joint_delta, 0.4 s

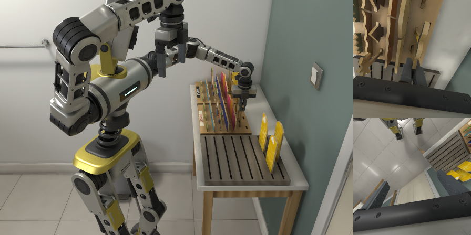R joints 155 11 -102 84 -27 100 -109, 279 1 558, 0 0 -100, 0 100 0, 110. L joints 36 87 -51 83 89 -75 -67, 353 562 131, 0 0 -100, 88 47 0, 6. Torso joints 458. Base. Camera 711 -759 927, -41 74 -54, 88 48 -1

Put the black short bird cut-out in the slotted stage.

L493493496494497512500494 B500500500
